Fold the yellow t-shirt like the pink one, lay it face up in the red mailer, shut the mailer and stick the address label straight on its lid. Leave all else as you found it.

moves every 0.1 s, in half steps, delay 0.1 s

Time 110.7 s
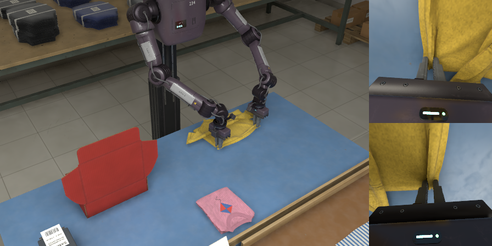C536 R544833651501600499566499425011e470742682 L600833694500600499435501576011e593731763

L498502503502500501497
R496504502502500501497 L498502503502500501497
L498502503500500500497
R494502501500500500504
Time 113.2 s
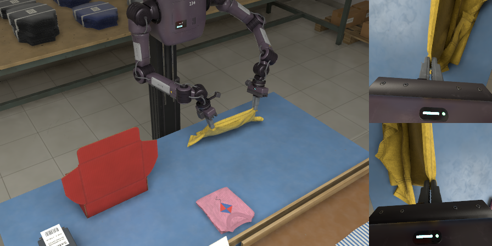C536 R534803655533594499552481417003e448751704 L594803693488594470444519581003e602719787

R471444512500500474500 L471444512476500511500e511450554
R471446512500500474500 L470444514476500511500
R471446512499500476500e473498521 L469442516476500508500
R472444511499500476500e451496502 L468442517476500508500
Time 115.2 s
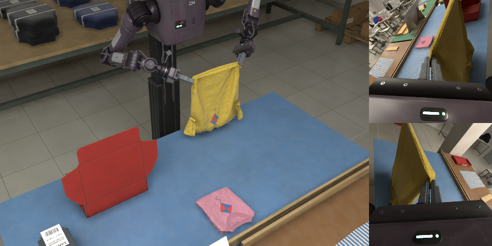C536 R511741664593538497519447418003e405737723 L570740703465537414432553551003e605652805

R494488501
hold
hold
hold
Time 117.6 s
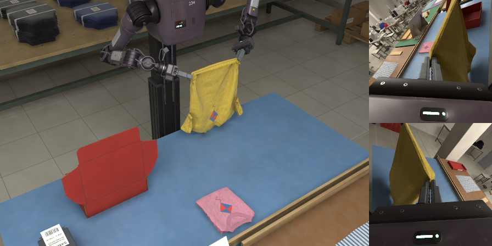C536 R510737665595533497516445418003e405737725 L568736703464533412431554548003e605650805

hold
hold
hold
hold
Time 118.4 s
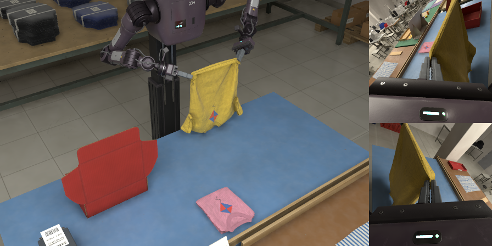C536 R510737665595533497516445418003e405737725 L568736703464533412431554548003e605650805

hold
hold
hold
hold
R506508487499502502500 L508508488501498498500
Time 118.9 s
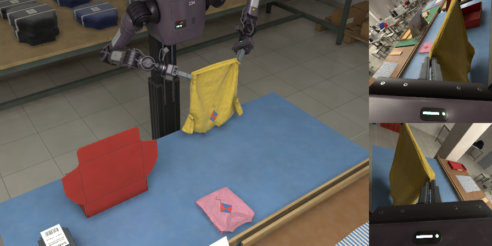C536 R510737665595533497516445418003e405737725 L568736703464533412431554548003e605650805

R514518474497504505500 L516518475503496495500
R519522467496504507500 L519522470503496492500
R518524469494504506500 L521522471503496492500
R518524471494504506500 L518522471504496493500
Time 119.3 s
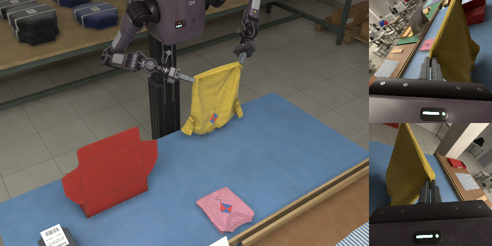C536 R513740660593536495517444419003e407739719 L572740698467535412432556548003e606657806

R517524473494504506500 L516524475504496493500
R514524474494504506500 L516526475503496492500
R515526472496504507500 L517526473503496492500
R515528472497504508500e521514478 L518526471507496493500
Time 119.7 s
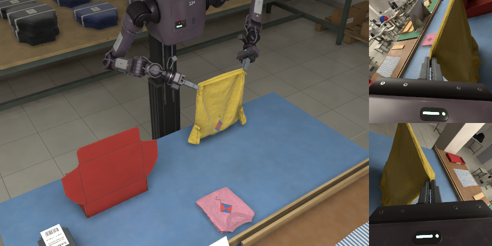C536 R517746653591539491517442421003e410741714 L576746692472539412434558547003e608668808

R515530472496504510500 L518528471510496492500
R515532472495504511500 L515532472508496491500
R515532472495504511500 L514534474508496491500
R514534474495504511500 L516534475508496491500
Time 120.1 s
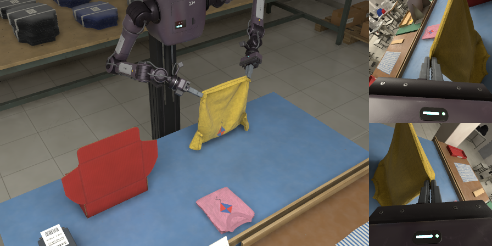C536 R522753646588546487519441422003e414744709 L580753685477546414436559549003e608682809

R514534474495504511500 L516534475508496491500
R514536474495504511500 L516534475511496490500
R514536474495504511500 L516534475511496490500
R516536475495504511500 L516534475508496491500
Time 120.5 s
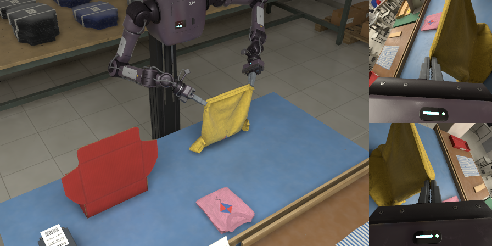C536 R526761640583553483522440423003e418745704 L584761679482553417439560551003e606696807

R517534473495504511500 L516536475508496491500
R514532474495506511500 L516534475508496491500
R514532474495504511500 L516532475510496492500
R514532474495502511500e529506480 L516530475510496492500
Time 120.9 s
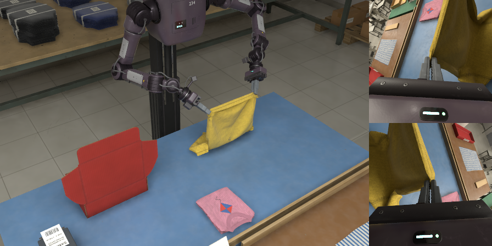C536 R530769634577559479525440424003e422746700 L588769672488559420441561554003e604708801

R516530475498502511500 L514530474509498494500
R516530475499504509500 L514530474508498495500
R514530474499502509500 L516530475508498495500
R513528475498502511500 L515530476509498494500
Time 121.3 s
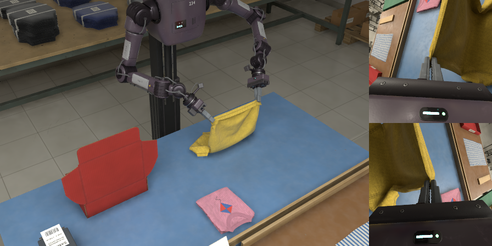C536 R534776628572565476529441425003e428747695 L592776666493565424443559557003e603716793

R513528475498502511500 L513528475509498494500
R515528476499502509500 L513528475510498495500
R514528474499502509500 L515528476509498496500
R516528475498502511500 L516526475508498495500
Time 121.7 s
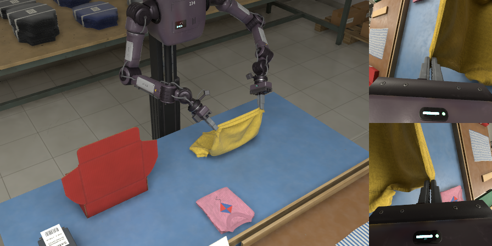C536 R538783622566570475532443425003e434747690 L596783660496571429444557560003e601721785

R515528476498502511500 L516526475509498494500
R513526475499502509500 L515526476509498494500
R513526475499502509500 L515528476509498494500
R513526475498502511500 L515526476508498495500
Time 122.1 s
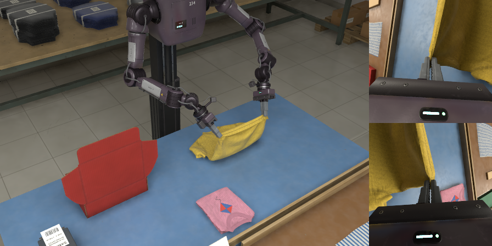C536 R542790616560575474536445425003e439746684 L600790654500575434446555563003e600725776

R514524478498502511500 L515522476508498495500
R509512486 L508514488
hold
L498496503
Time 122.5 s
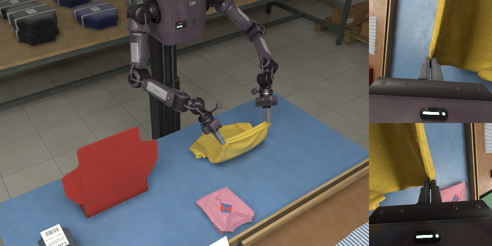C536 R545795611555579472538447425003e445744680 L603795649503579438446553565003e598726768

hold
hold
hold
R500500500 L501498498
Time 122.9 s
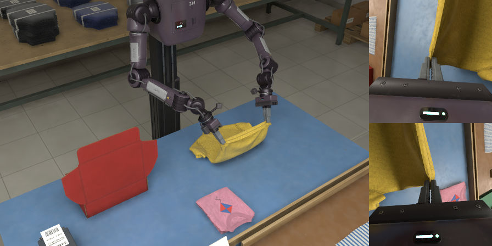C536 R545795611555579472538446425003e445745680 L603795650503579438446554565003e598726768

L501498498
R499500502
hold
hold
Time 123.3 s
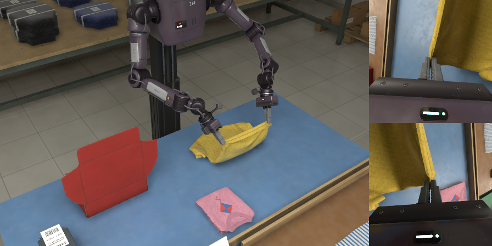C536 R545795611555579472538447425003e445744680 L604795649503579438446553565003e598726768

hold
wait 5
R496498502
R494498506 L495498504 B502500500
R493498507 L493498507 B504501500
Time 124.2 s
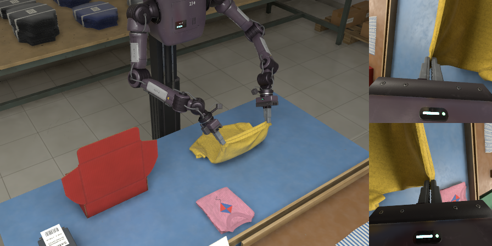C536 R545795611555579472538446425003e445745680 L603795649503579438446553565003e598726768

R490498508 L492498509 B505501500
R489500510 L491500511 B507501501
R487498513 L487500513 B509501501
R483498515 L483498515 B510502500
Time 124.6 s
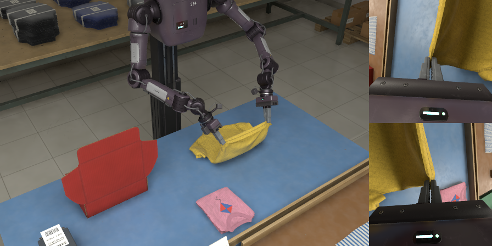C536 R545795611555579472538446425003e444745679 L603795649503578438446554565003e600726768

R479500518 L482498517 B511502500
R480498520 L481498519 B512502501
R480498520e486506517 L479498522 B513502501
R477500521 L479498522 B514503501
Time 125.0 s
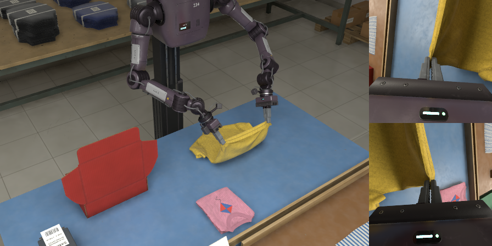C536 R545795611555579472539446425003e443746678 L603795649503579438446553565003e603726768

R476500523 L477498521 B515503500
R476498523 L476500523500502500500 B515503500
R476498523500502500500 L476500523 B516503501
R476498523 L475498524 B516503501
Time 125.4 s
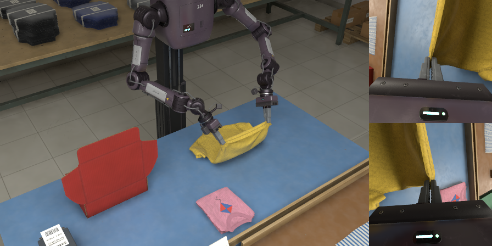C536 R545795611555579472539446425003e443747678 L603795649503579438447553565003e608726768

R475500524 L478498524 B516503501
R475500524 L476500523 B515503501
R478498524 L476498523 B515502501
R479498522 L478498524 B514502500
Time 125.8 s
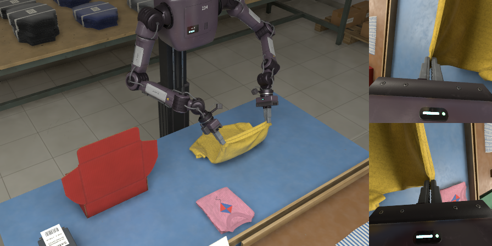C536 R545795611555579472538446425003e442746677 L604795649503579438446553565003e613725768

R477500521 L480498520 B513502500
R478500519 L479500518 B512502501
R484498518 L482498517 B512502501
R485498516 L485498516 B510502500
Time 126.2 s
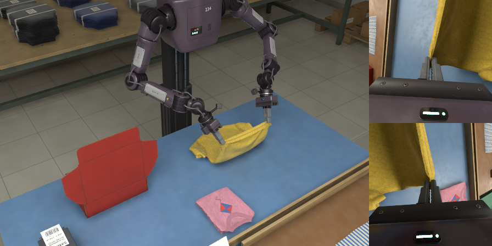C536 R545795611555579472538447425003e441746675 L603795649503578438446554565003e616725767

R487498513 L487500513 B509502500
R488498511 L488498511 B507502501
R490498508 L489498510 B506501501
R493500507 L493498507 B504500500
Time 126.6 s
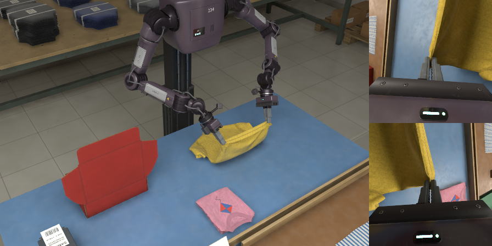C536 R545795611555579472539447425003e441745674 L604795649503579438446553565003e619724766

L495498504
R496498502 L496498502
hold
hold
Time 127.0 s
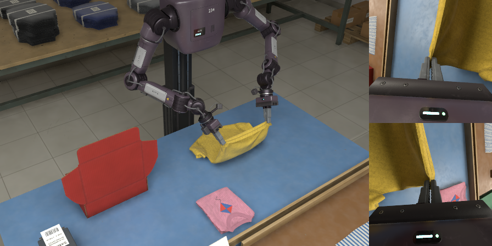C536 R545795611555579472538447425003e441745674 L603795649503579438446553565003e620724766

hold
hold
hold
hold
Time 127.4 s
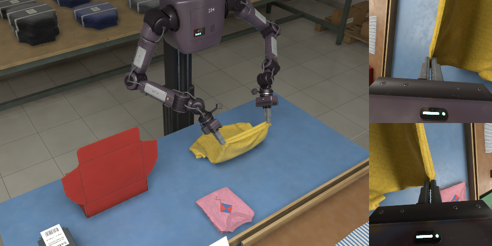C536 R545795611555579472539447425003e441745674 L603795649503579438446553565003e620724766

hold
hold
R504510493499500504500 L504512493504500498500
R511524483502502508500 L511524483508500498500
R512528477501502510500 L514528478511498498500
